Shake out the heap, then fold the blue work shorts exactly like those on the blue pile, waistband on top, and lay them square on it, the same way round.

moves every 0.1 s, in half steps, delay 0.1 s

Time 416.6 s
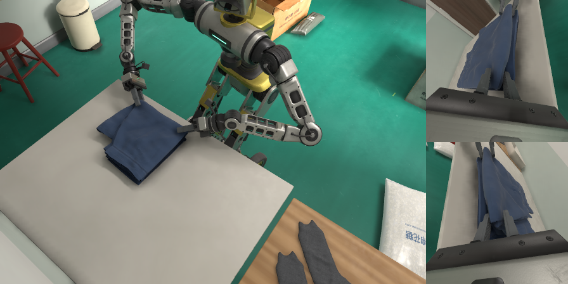C556 R430751467531538413465419453027e414703581 L472751435408538504535581548026e594738425

R493500518 L516498497
R493500518 L516500499
R493498516 L518500499
R493498516 L518500499
R495500516 L516498497500500500503
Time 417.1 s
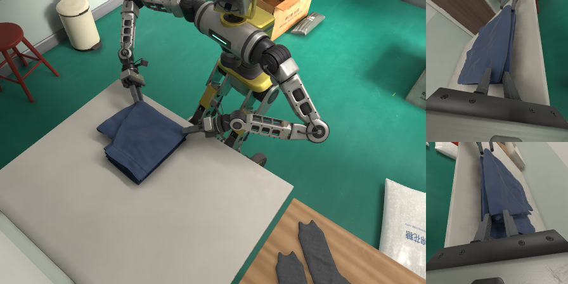C556 R428751471531538413465419453027e416702586 L477751435408538504535581548027e600733425

R493500516 L516498497
R493498516 L518498497
R495498512 L514498499
R497498508 L508500499
R498500504 L504500498
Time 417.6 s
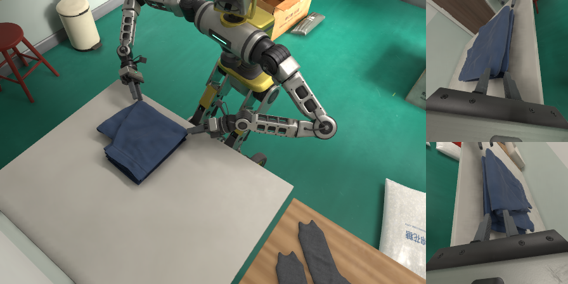C556 R426751475531538413465419453027e418701589 L482751434408538504535581548030e604728424

hold
hold
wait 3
L500502500
hold
hold
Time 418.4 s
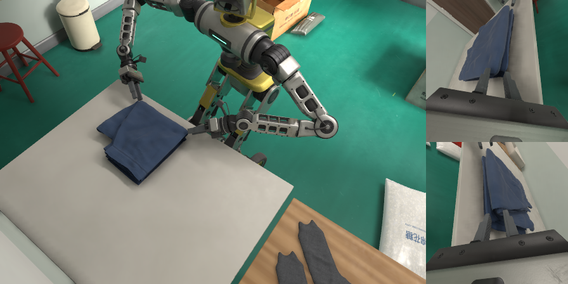C556 R426751476531538413465419453027e418701590 L482751434408538504535581547030e605727424

hold
R493494510500500500503 L508494495
R487486519500500500506 L521488485500500500504
R480478527500502500500 L530482476
R478472529500502500515 L534478470500500500515
R481474521 L526478474
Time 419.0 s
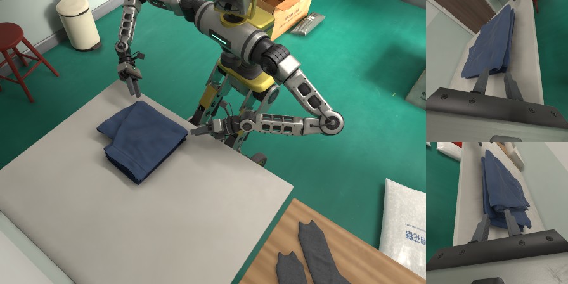C556 R423748480530538413465419453033e420699593 L486748431408538504535581547034e609718423

R487478511 L517480479
R490480507 L513482479498498500500
R490478507500502500516 L513482481498498500515
R492480507 L511484483
R494482506 L507484482
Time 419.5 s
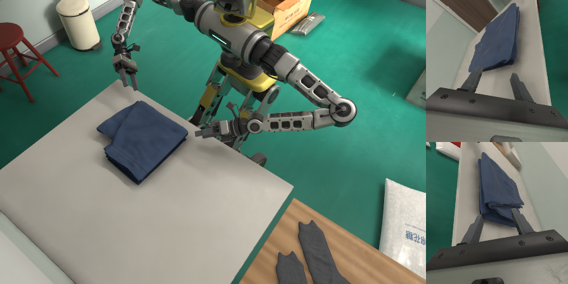C556 R419741484530538412465419453064e423697597 L492743425408538503535581547063e612701420

R492482503502502502500 L507484482
R492482503 L509484483498498500500
R492480505500500500514 L511482479498498498515
R488472507500502500500 L512474471500498498500
R484466507500502502509 L514468465500498500509e522524527
